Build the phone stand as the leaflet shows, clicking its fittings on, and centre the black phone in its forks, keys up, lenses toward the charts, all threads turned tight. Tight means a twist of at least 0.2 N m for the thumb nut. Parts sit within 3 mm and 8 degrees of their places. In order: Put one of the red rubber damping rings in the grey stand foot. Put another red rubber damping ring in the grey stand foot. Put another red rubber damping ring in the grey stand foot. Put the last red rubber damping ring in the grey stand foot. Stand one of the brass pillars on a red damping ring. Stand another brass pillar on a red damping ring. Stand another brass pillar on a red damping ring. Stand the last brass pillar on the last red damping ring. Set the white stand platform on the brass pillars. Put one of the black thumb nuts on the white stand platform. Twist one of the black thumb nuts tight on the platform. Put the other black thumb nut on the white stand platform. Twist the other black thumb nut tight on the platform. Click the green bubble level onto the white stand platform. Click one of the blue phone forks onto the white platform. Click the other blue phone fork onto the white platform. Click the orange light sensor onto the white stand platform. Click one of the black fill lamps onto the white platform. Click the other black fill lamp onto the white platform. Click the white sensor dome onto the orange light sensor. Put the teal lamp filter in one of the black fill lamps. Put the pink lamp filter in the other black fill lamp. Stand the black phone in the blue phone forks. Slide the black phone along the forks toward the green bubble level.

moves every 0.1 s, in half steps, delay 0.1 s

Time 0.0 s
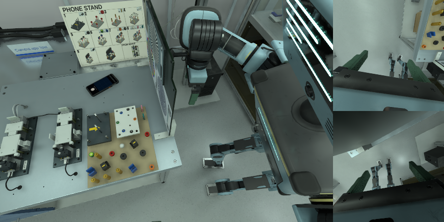C560 R526618343500600500497500600110e537598410 L499615227500600500496500600110e551592180

hold
R500496500 L500496500
R500484500e502484499 L500484500e497496503
R502468499e506468500 L500468500e497482505
R502456499501500502500e508456500 L502454499501500502500e503460503
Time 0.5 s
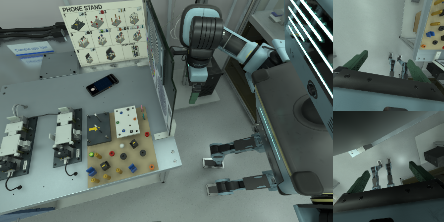C560 R526614343500600500497500600110e537594410 L499611227500600500496500600110e550590181

R502448499e508450500 L502446499e507448502
R500438500e508444498 L502438499e504444507
R500442500e510448497 L501440502e504448509
R500448500501500502500e510450499 L501446502499500502500e506450507
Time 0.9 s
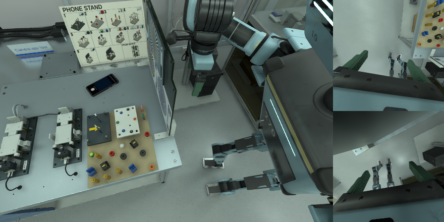C560 R526601343500600500497500600110e539583409 L499598227499600500496500600110e552578182

R500458500e510456499 L500458500e507456504
R502462499e510464499 L502462499e507462504
R502456499e512460499 L502456499e508458506
R500458500498500501500e514458498 L500458500e508458508
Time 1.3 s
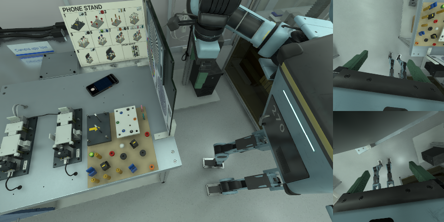C560 R526592343499600500497500600110e541573409 L500588227498600500496500600110e553569183

R500464500e514462498 L500464500e508462508
R500466500e516464498 L500466500e509466510
R500466500e517464495 L498468501e509464512
R498474501501500498500e520466497 L498476501501500498500e512466513
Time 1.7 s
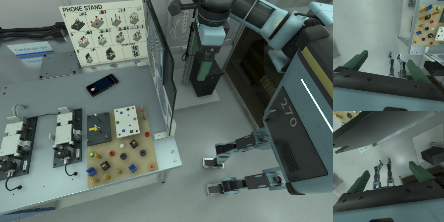C560 R526584343499600499497501600110e545565409 L500580227498600500496500600110e555560185

R496490499e518476497 L496492501e509476512
R496504499499500498500 L496506499499500498500
R498508501499500498500 L498510499499500498500
hold
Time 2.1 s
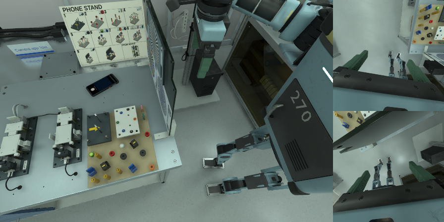C560 R526584343501600500497500600110e547563408 L499581227501600500496500600110e556558187

hold
L502494499
hold
B500502498
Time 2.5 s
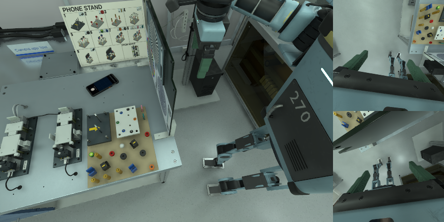C560 R526584343501600500497500600110e547563408 L499580227500600500496500600110e556558187

B501504494
R499498498 B502507490
B502510487
B502512483
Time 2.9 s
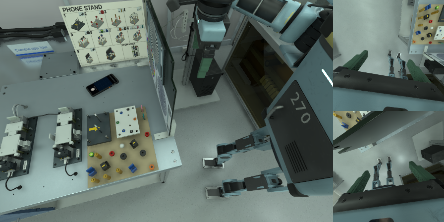C560 R526584343501600499500501600110e549563407 L496580228500600500499500600110e553558186

B503514479
B504517476
B504520473
B505522470
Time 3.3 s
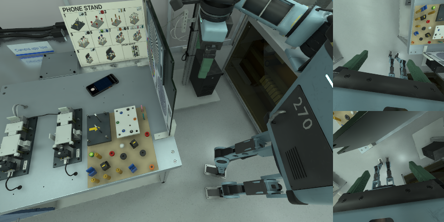C560 R528584343500600499507501600110e555563405 L490580230500600500506500600110e544558184

B506524467
B506525464
B506527461
B507530458
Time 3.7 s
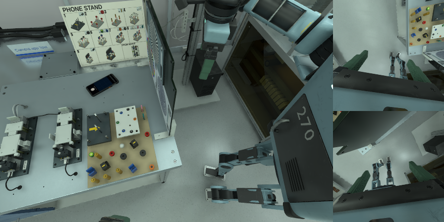C560 R531584342500600499518501598110e565563401 L481580234500600500517500599110e529558183

B508532455
B508533453
B508534452
B509535450
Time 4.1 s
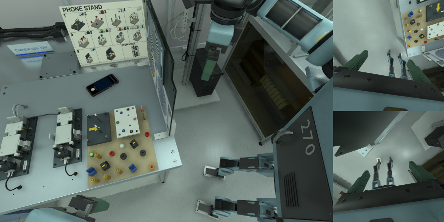C560 R534583340500600499531501595110e576563395 L470580240500600500530500595110e510558183

B509536448
B509538447
B510539446
B510539445
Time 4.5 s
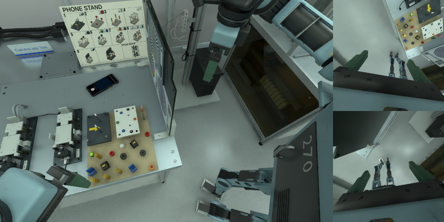C560 R537583338500600499546501589110e587563385 L458580249500600500545500589110e489558187

B510539444
B510540444
B510540443
B510540443
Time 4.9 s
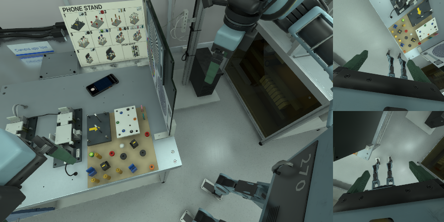C560 R541583335500600499560501580110e598563373 L447580261500600500559500580110e467558194

B510540444
B510539444
B510538445
B510538446
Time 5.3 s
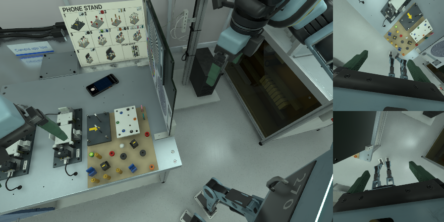C560 R543583332500600499573501569110e606563360 L439580275500600500572500569110e447558206

B509538448
B509536449
B508535450
B508533452
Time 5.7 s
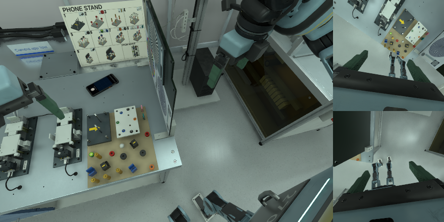C560 R545583329500600499582500557110e612563346 L433580288500600500582500557110e431558218

B508532455
B507531457
B507529459
B506527462
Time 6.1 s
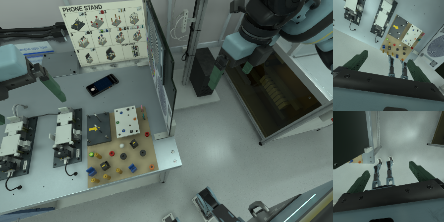C560 R546583326500600499589500545110e615563334 L430580300500600500589500546110e419558231

B506525465
B505523468
B505520471
B504518475
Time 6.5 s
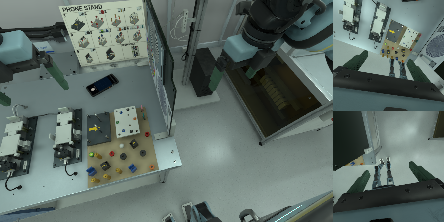C560 R547583323500600499593500536110e616563325 L429580309500600500593500537110e411558242

B503516478
B503513481
B502511485
B502508489
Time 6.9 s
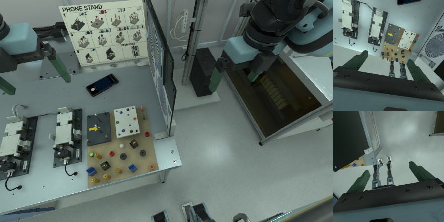C560 R547583322500600499595500531110e616563320 L428580315500600500595500532110e406558248

B501505492
B501503495
hold
hold
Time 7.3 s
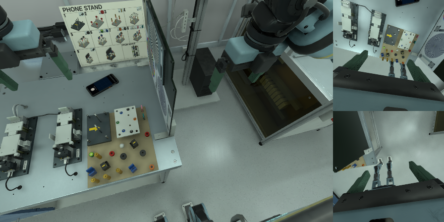C560 R547583322500600499596500529110e616563318 L428580316500600500595500530110e405558250

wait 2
L502500501501500498500
L507502504501498496500
L514506505502498493500
L520506507506498490500e497502497
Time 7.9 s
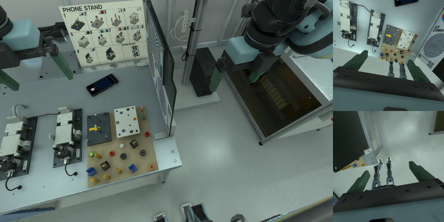C560 R547583321500600499596500529110e616563318 L430580317502600501595498531110e405558251

L525506510507496488500e497500495
L530506513508494483500e497502497
L537510513507494480500e495506495
L543508514508492477500e495506495
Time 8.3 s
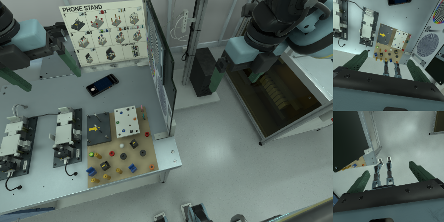C560 R548583321500600499596500529110e616563318 L435582319513599506593486534110e405559249

L549504514507490473500e495508495
L554500515508488469500e494508493
L558502516505486465500e495510495
L564492514504484462500e494508491
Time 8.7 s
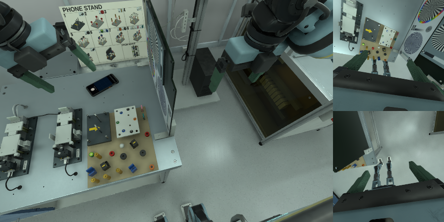C560 R548583321500600499596500529110e616563318 L446583322532594513585466540110e403561248

L566488514503482458500e491510490
L568482513502480454500e491512488
L567476511497478451500e491514488
L565466512495476448500e491512488
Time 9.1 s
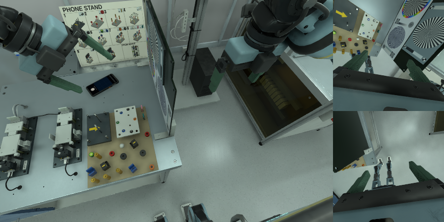C560 R547583321500600499596500529110e616563318 L461580325557579521564441549110e402563246

L561464513491474442500e490514486
L555456514487470441500e490514486
L547448514482470439500e490512486
L538448517479468435500e490516486
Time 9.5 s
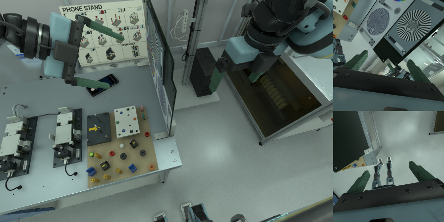C560 R547583321500600500596501529110e616563319 L474571328580552530523427564110e400565244

L526442522474468434500e490514484
L515442525470466433500e492514486
L502450531465466431500e490516486
L490452532463466429500e492514484
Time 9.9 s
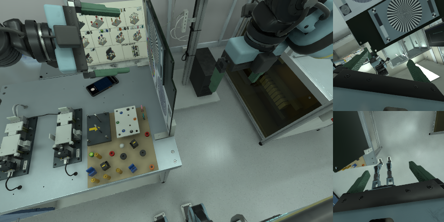C560 R547583321500600499596500529110e616563318 L478559333588518545472444578110e398568241

L475464538458464428500e492516484
L465470540456464427500e492512486
L455490543450466426500
L446502545445466425500
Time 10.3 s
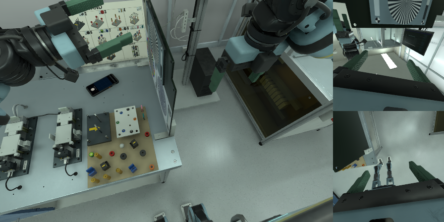C560 R547584321500600499596500529110e616563319 L473552341575491566434496575110e396571238

L441514544445464424500
L440538541440464423500
L439556537438464421500
L442572530436464422500
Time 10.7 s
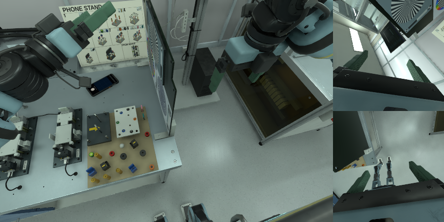C560 R547583321500600499596500529110e616563319 L460557350548489587435563543110e396573236

L449590520435464424500
L454602508435462424500
L464612495434460429500
L473618482435458432500e503506505
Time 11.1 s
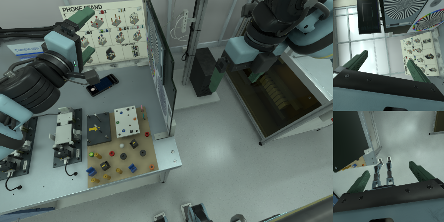C560 R547583321500600499596500529110e616563319 L449577353522515597480597490110e396575236

L481620468434458439500e503502505
L490618453436458445500e503504505
L495614441437456450500e503504505
L501604432439456458500e504504507
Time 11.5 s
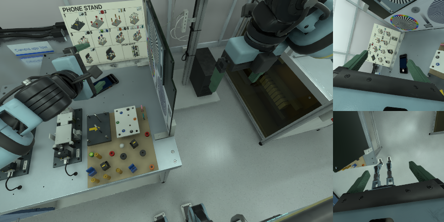C560 R547583321500600499596500529110e616563318 L446603345507553584532579448110e396576237

L505596424441458464500e504504507
L507588417443462472500e502504508
L509572415446464477500e502502506
L511560416450466482500
